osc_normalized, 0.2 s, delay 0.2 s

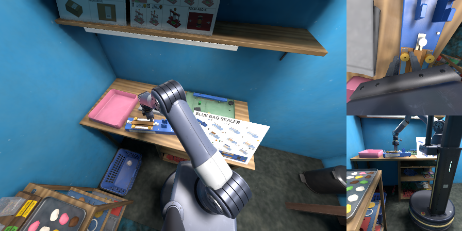R 424 449 868, 0 0 -100, -84 -54 0, 30. Base. Head 14 56. Camera 10 173 1605, 54 13 -83, 24 -97 0

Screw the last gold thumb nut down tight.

[-0.004, 0.000, 0.002, 0.006, -0.012, 0.717, 0.45, 0.000, 0.000, 0.000, 0.000, 0.000]
